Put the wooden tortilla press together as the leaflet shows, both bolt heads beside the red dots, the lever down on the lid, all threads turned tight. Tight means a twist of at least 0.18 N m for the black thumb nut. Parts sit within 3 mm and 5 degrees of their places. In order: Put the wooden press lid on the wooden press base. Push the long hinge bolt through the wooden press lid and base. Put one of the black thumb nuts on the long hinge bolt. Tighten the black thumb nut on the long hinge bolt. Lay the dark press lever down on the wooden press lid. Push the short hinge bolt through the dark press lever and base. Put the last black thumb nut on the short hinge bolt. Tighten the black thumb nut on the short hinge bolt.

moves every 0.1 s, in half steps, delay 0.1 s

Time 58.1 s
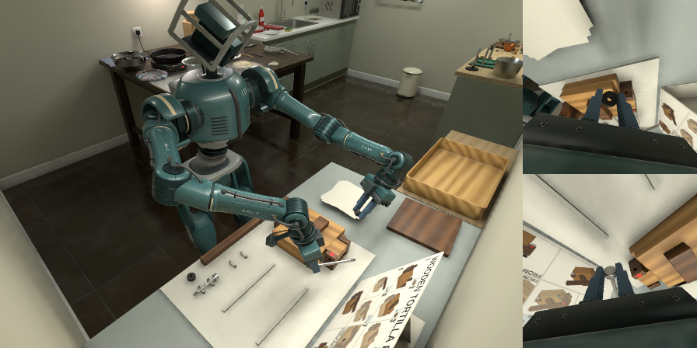C536 R539681386531595503475505597021e449611393 L583680440453587485529499404026e564636508

R488518483502462502500 L481492492489472525500
R488516483502462502500 L481492494489472525500
R488518483502462502500 L481490492487474526500
R488520481502462500500 L481490490487474524500
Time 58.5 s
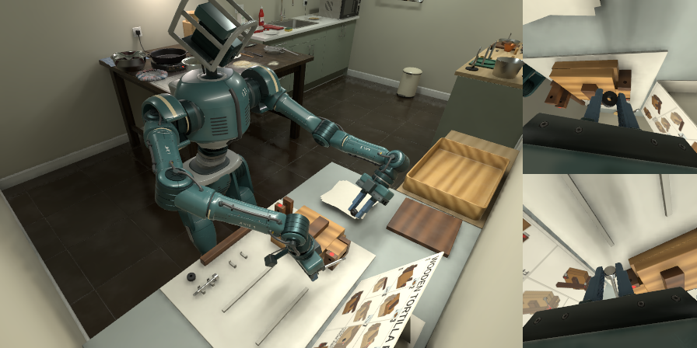C536 R536684383528595514449502586021e450615394 L579678438443575468548499412026e565643514

R488522481502464500500 L483490492485472524500e484554534
R488518485502472502500 L483490492482474522500e478556533
R493512493500480502500 L485492494484476520500
L489492493488480515500
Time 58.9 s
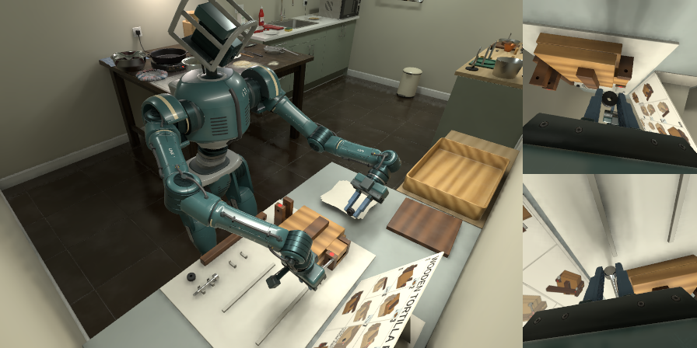C536 R534689379522595522429500570021e454620396 L575676436439560448564499424026e561654521

L491494495489486511500
R500500498 L496498498495492507500
L498500500
L500500500
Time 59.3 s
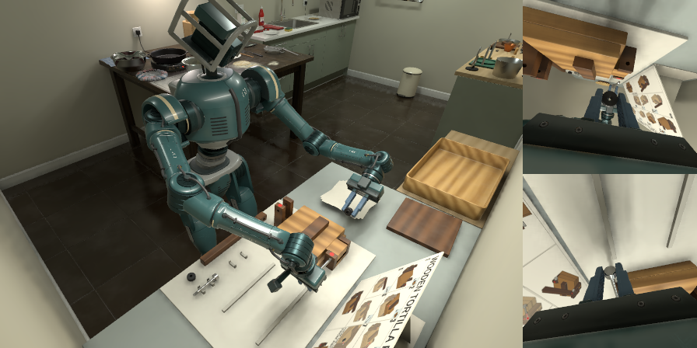C536 R533689378521595523426500567021e455621397 L573675435441551437573500431026e558660525

R500498502500498500500
hold
hold
R500500500
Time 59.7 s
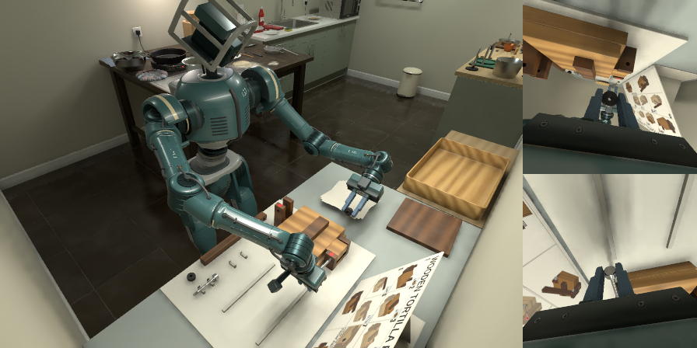C536 R533689378520595523425500567021e455621397 L573675435441551437573500432026e558660525

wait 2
R498512500502500498500
R496524502
R494528503502500498500
R496526504502498498500
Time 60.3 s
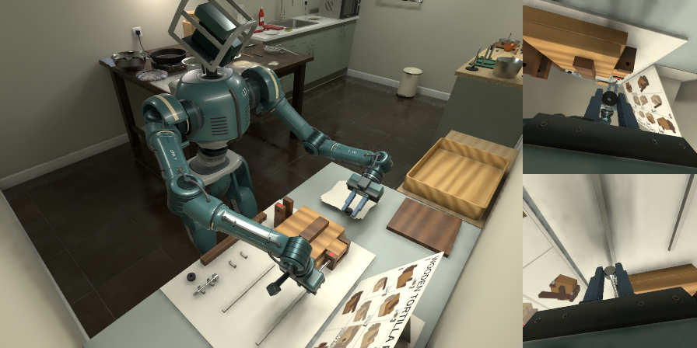C536 R533693379521595524425500567021e454623397 L573675434441551437573500432026e558660525

R501518506
R505508507
R505502507
R505500506
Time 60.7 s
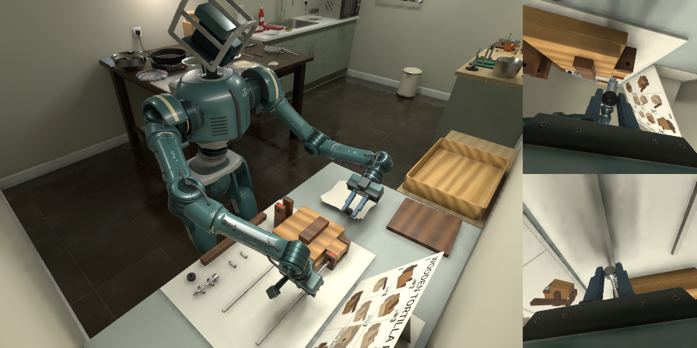C536 R533696380522595524425500566021e455624397 L573675435441551437573500432026e558660525

R504498504
R505498506
R505498506
R505500506
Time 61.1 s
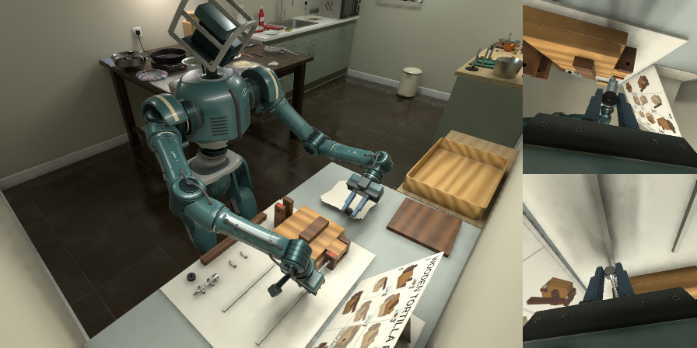C536 R534696381522595524425500566021e455625397 L573675435441551437573500432026e558660525

R504500504
R505500506
R505500506
R507500507
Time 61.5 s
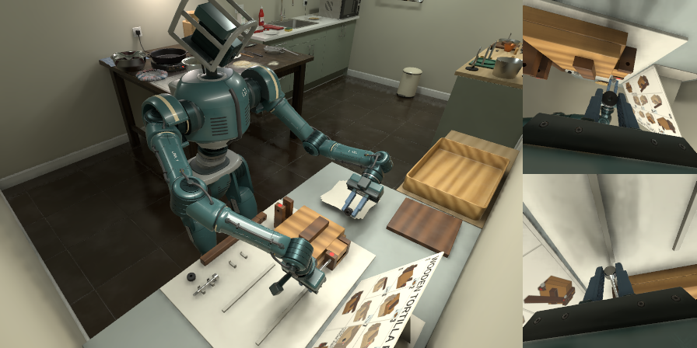C536 R535696382522595524425500566021e456625398 L573675434441551437573500432026e558660525

hold
R500500502502500500505
hold
R500500500500500500500
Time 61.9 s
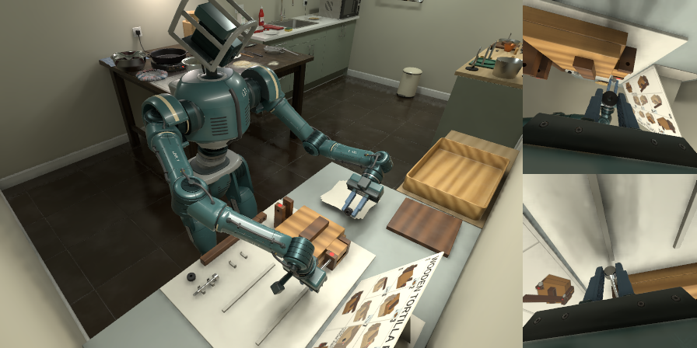C536 R536696383522594525425500566021e457625398 L573675435441551437573500432026e558660525

hold
hold
R502498504
R505498506
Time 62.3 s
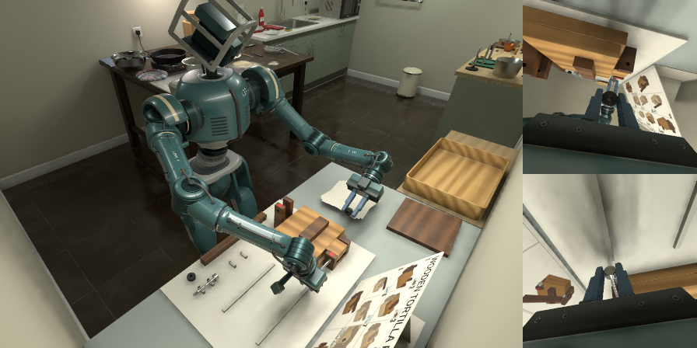C536 R536696383522594525425500566021e457625398 L573675435441551437573500432026e558660525

R507498505e506492501
R507500505
hold
R502500504
